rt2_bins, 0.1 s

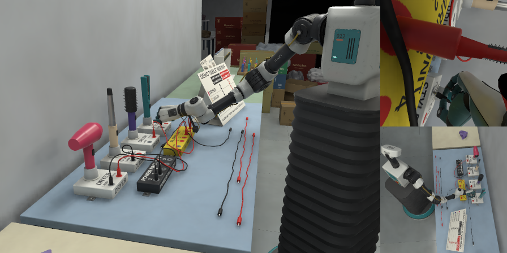R 352 -724 862, -6 -88 -47, 99 -9 4, 0, tips 18 36 106, 18 58 107, 6 45 62, -10 43 56, -22 42 50. Base. Camera 1140 556 1379, -57 -75 -34, -80 61 0

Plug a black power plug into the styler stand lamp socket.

0 128 128 128 128 128 128 255 128 129 128 128 128 128 128 128 128 128 128 128 128 128 128 128 128 128
